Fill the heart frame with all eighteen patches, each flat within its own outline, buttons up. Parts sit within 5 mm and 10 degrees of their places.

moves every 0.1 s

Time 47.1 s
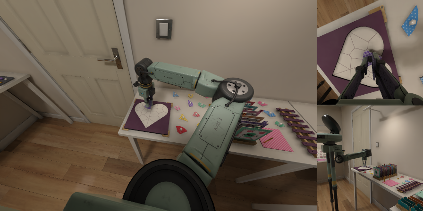C548 R484624364500600500550500586010e560562316 E510548

hold
hold
hold
R500502500500503500500
R501504500500506500500
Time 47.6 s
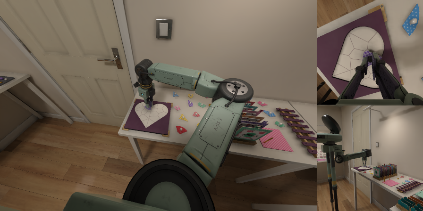C548 R484625364500600500553500585010e561562316 E510548

R501506500
R500506500
R500505500
R501503500
R501502500
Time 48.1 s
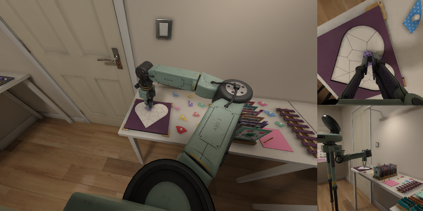C548 R484627364500600500555500584010e561563316 E510548

R501502500500501500500
R500501500
hold
hold
R500501500500500500512
hold
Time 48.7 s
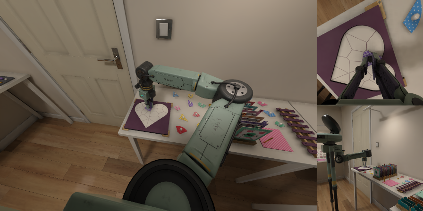C548 R484627365500600500556500583012e561563316 E510548

hold
hold
hold
hold
R500497500
R500491500
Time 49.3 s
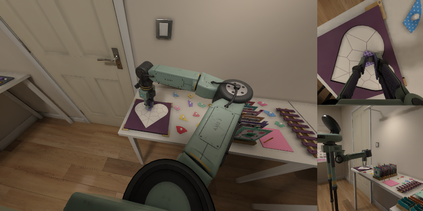C548 R484626364500600500556500583022e561563316 E510548

R503482499500499499500
R507475497499499499500
R518478493499498498500
R535488486498496498500
R548496480498494498500
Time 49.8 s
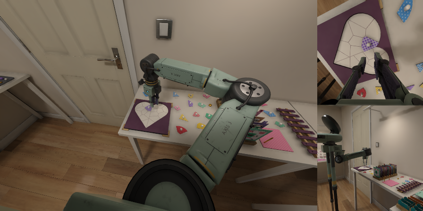C548 R495617360502600499552500586022e566558311 E510548

R557500477498493497500
R559500477498492497500
R559500476498492497500
R561500475498493497500e528507452
R560500476499493497500e524508451
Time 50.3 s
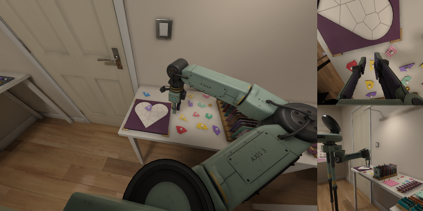C548 R527617347508600497539500592022e583559286 E510548

R560500476499493498500e521505447
R559500476499493499500
R559500476499493499500
R561501476499492499500
R559500476500492499500
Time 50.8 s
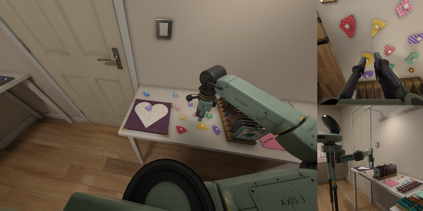C548 R560617334509600498526500597022e592563257 E510548

R560500476500493499500
R551500480500494499500
R541501484499495500500
R526505490500496500500
R511513496500498499500
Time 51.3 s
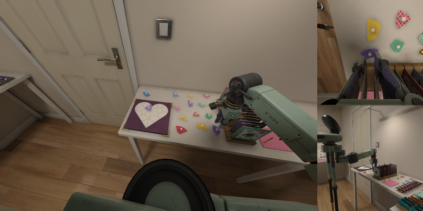C548 R580618326509600499517500599022e592566238 E510548

R502516499
R500513500
R500507500
hold
hold
hold
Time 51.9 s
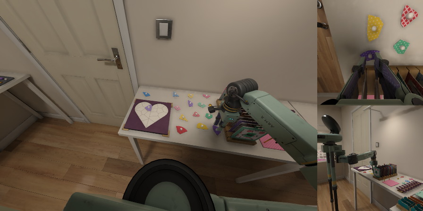C548 R581623325510599499517500599022e593569238 E510548

R500505500
R500509499
R500511499
R500510500
R500508500
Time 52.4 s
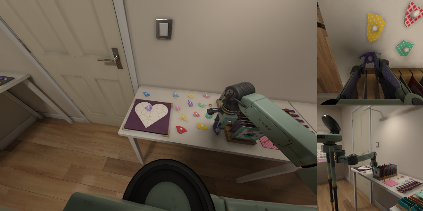C548 R581627325510599499517500599022e593571237 E510548

R500505500
R500502500
hold
hold
R499500500500500500485
hold
